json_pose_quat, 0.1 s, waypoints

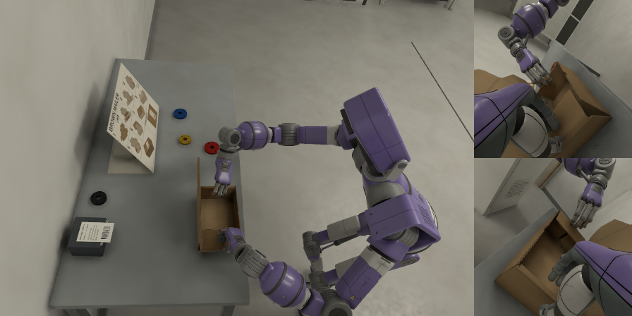R 597 -130 862, 25 1 -97, -5 100 0, 38, tips 15 21 124, 21 73 125, 4 73 125, -12 74 121. L 576 124 875, 41 -16 -90, -5 98 -20, 13, tips 15 -35 122, 21 -61 124, 4 -64 125, -12 -61 121. Base. Camera 684 690 2054, -11 -63 -77, -99 4 11
{"right": {"position": [0.597, -0.130, 0.862], "rotation": [0.126, -0.026, 0.992, 0.001], "gripper": 0.038, "thumb": [0.015, 0.021, 0.124], "index": [0.021, 0.073, 0.125], "middle": [0.004, 0.073, 0.125], "ring": [-0.012, 0.074, 0.121]}, "left": {"position": [0.576, 0.124, 0.875], "rotation": [0.204, -0.043, 0.973, -0.094], "gripper": 0.013, "thumb": [0.015, -0.035, 0.122], "index": [0.021, -0.061, 0.124], "middle": [0.004, -0.064, 0.125], "ring": [-0.012, -0.061, 0.121]}, "base": [0.000, 0.000, 0.000]}

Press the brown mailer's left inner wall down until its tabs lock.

{"right": {"position": [0.589, -0.133, 0.842], "rotation": [0.178, -0.033, 0.983, -0.019], "gripper": 0.036, "index": [0.021, 0.072, 0.124], "middle": [0.004, 0.073, 0.126], "ring": [-0.012, 0.070, 0.121]}, "left": {"position": [0.573, 0.135, 0.885], "rotation": [0.205, -0.042, 0.973, -0.093], "gripper": 0.030, "thumb": [0.015, -0.021, 0.124], "index": [0.021, -0.072, 0.125], "middle": [0.004, -0.072, 0.126], "ring": [-0.012, -0.072, 0.121]}, "base": [0.000, 0.000, -0.001]}
